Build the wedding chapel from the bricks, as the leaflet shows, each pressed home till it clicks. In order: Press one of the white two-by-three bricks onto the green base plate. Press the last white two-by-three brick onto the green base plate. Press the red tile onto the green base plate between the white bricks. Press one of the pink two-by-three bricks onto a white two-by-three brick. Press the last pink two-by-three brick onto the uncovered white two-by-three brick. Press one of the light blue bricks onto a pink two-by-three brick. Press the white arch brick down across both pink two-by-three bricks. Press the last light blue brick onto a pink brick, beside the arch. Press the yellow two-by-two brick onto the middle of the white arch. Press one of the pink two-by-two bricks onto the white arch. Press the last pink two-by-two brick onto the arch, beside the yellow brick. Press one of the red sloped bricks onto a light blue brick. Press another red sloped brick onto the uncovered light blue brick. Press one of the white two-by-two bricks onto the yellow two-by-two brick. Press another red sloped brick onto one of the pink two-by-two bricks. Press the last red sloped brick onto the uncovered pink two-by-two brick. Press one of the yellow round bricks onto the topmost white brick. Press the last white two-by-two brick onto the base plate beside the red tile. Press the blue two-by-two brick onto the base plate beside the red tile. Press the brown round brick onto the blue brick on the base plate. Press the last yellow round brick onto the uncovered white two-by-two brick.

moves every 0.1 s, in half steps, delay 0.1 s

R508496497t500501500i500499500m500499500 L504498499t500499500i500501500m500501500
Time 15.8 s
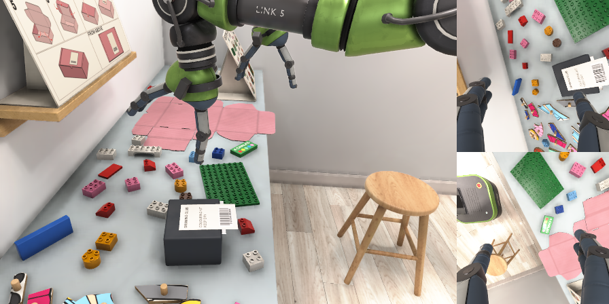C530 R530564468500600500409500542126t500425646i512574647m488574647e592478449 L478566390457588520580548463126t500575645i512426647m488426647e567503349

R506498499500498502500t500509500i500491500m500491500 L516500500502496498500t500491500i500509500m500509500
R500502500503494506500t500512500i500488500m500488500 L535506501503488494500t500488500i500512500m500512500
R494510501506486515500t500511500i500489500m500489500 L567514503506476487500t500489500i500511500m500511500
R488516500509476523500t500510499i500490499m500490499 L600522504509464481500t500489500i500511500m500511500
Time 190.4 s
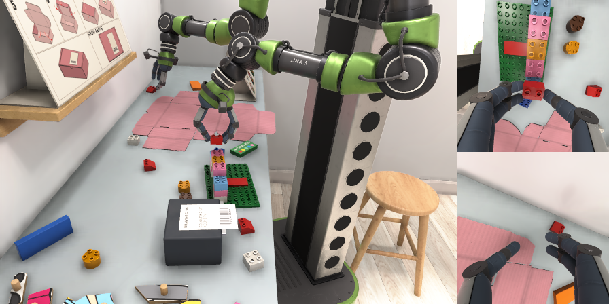C530 R434609590460587530486462591040t500471645i512528646m488528646e520542536 L499600452500600500401500489028t500523645i512478646m488478646e589539408

R460508602470574535500
R463508594471568534500
R470506577478556528500
R479504558482544522500
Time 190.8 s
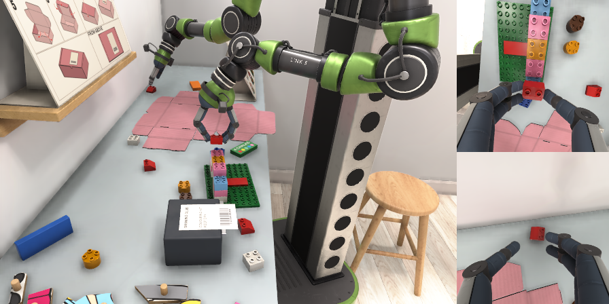C530 R427611606457584532528479594040t500471645i512528646m488528646e515541544 L499600452500600500401500489028t500523645i512478646m488478646e589539408

R488508535490526515500
R496514517
R499518504
R500514500
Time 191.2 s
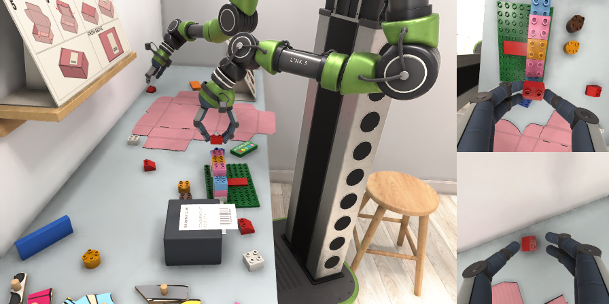C530 R425613610455583533540485591040t500471645i512528646m488528646e514540547 L499600452500600500401500489028t500523645i512478646m488478646e589539408

R501510498
R501506498
hold
R503500500
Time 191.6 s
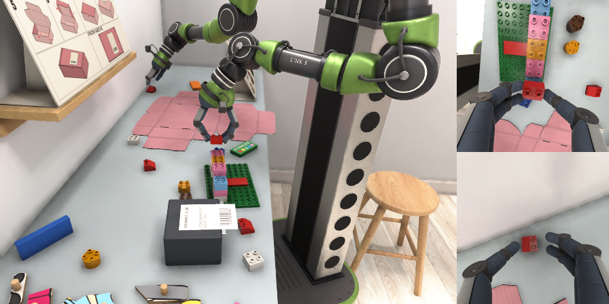C530 R425615610455583533540485591040t500471645i512528646m488528646e513540547 L499600452500600500401500489028t500523645i512478646m488478646e589539408

hold
hold
hold
hold
hold
R503496500
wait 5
R501498498
hold
hold
L501510498505498496500
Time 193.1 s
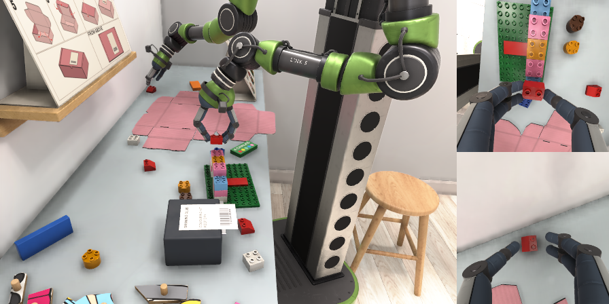C530 R425614610455583533540485591040t500471645i512528646m488528646e513540547 L499600452500600500401500489028t500523645i512478646m488478646e589539408

L500520497510496492500
L500530497510494492500
L501532496508496496500
L502530497
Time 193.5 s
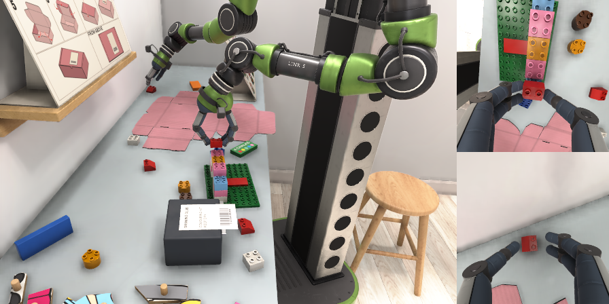C530 R425614610455583533540485591040t500471645i512528646m488528646e513540547 L498603452504600504401504487028t500523645i512478646m488478646e589539410

L502524497
L502520497
L502516497
hold
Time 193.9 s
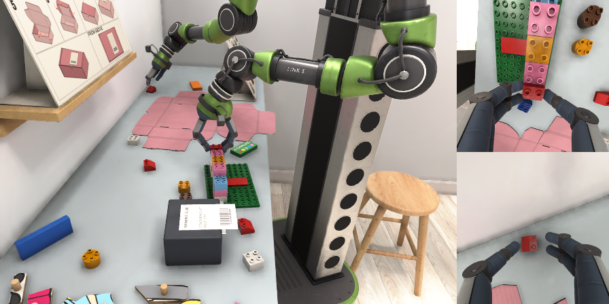C530 R425614610455583533540485591040t500471645i512528646m488528646e513540547 L499608452504600505401505487028t500523645i512478646m488478646e589539411

hold
L503502500
hold
Li500505499
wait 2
Lt500488496i500510497m500510498
Lt500478491i500518494m500517495
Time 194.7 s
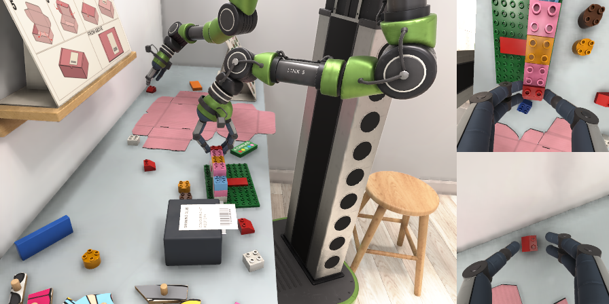C530 R425614610455583533540485591040t500471645i512528646m488528646e513540547 L499608452504600505401504487027t500523645i512479646m488478646e589539411

Lt500473487i500522491m500521492
Lm500521492
L503504500t500474488i500522491m500522492
L503510500500500497500t500475489i500523491
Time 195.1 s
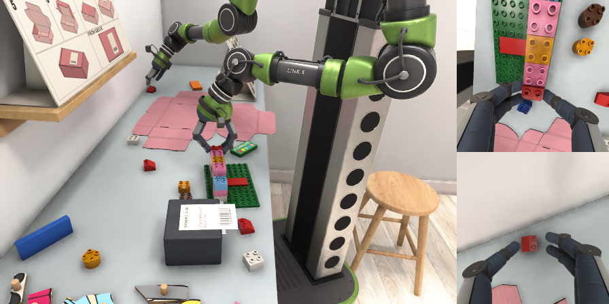C530 R425614610455583533540485591040t500471645i512528646m488528646e513540547 L498608452504600505401504487025t500521644i512479646m488479646e589539411

L501518498501500496500
L501522498500500493500
L501526498500500493500
L503530500500500493500
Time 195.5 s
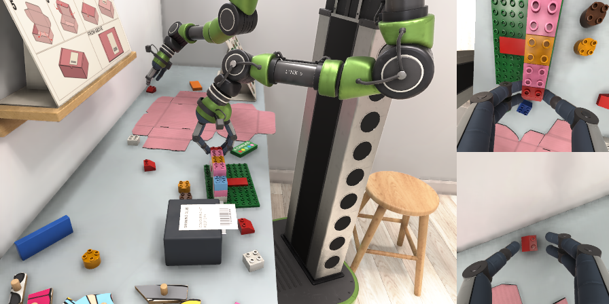C530 R426614610455583533540485591040t500471645i512528646m488528646e513540547 L498609452507600506401507487025t500521643i512479646m488478646e588539412

Lt500474488i500522492
L504520498501500496500
L506512499
L506504499
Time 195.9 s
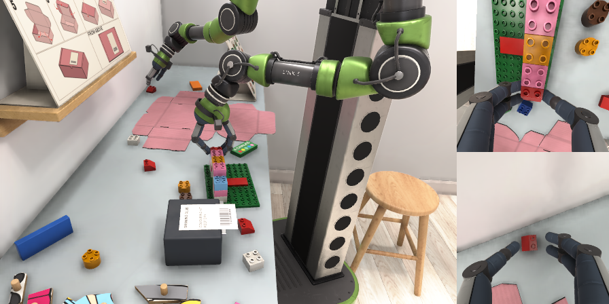C530 R426614610455583533540485591040t500471645i512528646m488528646e513540547 L498610452509599506401509487025t500520643i512478645m488478646e587540413

L506502499
L506502499
hold
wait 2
R494506498498500496500
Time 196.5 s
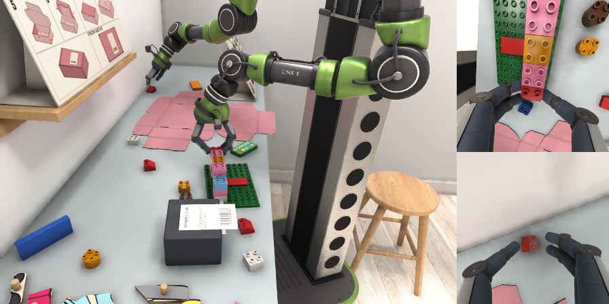C530 R425614610455583533540485591040t500471645i512528646m488528646e513540547 L498609452509599506401510487025t500520643i512478646m488478646e587540413

R490514498494500491500
R487522498
R492528497
R497532498
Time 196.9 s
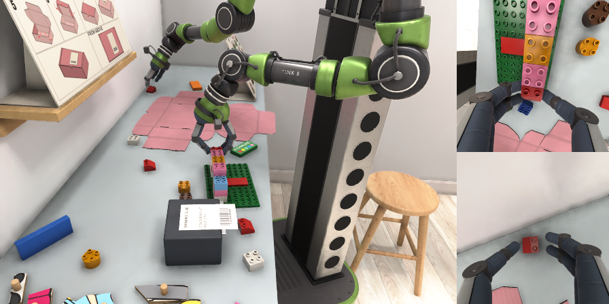C530 R424617610458585531539486591040t500471645i512528646m488528646e510538550 L498609452509599506401510487025t500520643i512478646m488478646e587540413

R501532498498500499500
R501530498
R503528500
hold
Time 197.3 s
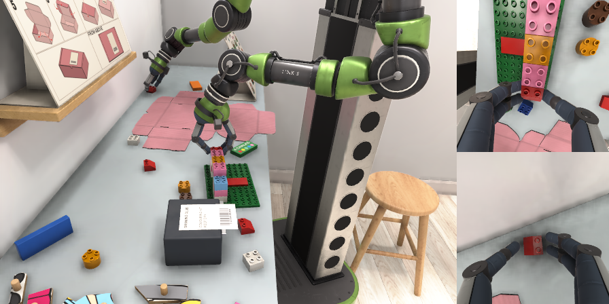C530 R423622610459586531539486591040t500471645i512528646m488528646e508537552 L498609452509599506401510487025t500520643i512478646m488478646e587540413

R503510500
hold
hold
hold
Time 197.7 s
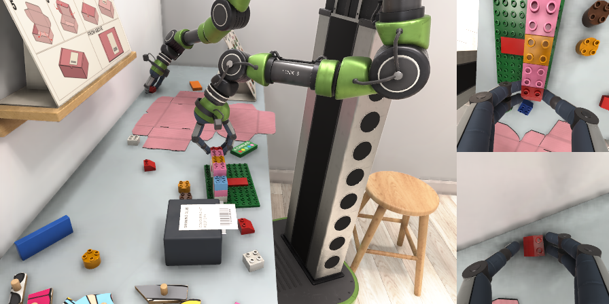C530 R423624610459586530539486591040t500471645i512528646m488528646e507537553 L498609452509599506401510487025t500520643i512478646m488478646e587540413

Rt500503500i500496500m500496500
Rt500504500i500495500
Rm500496500
Rt500504500i500495500m500496500
R503502500t500504500i500495500m500496500
